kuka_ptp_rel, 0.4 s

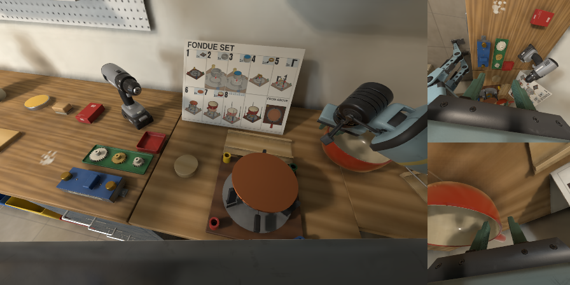R joints 71 58 -51 108 -138 91 72, 548 -403 84, 44 -29 -85, 56 83 1, 40. L joints 98 80 -40 86 -69 112 89, 409 504 333, 20 -42 -88, 92 -23 32, 58. Torso joints 463. Base. Camera 154 -1 495, 63 0 -77, -1 -100 0

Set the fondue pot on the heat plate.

R: PTP_REL {A1 -1.30, A2 -1.03, A3 -0.76, A4 -3.93, A5 -1.62, A6 -3.65, A7 -1.23}
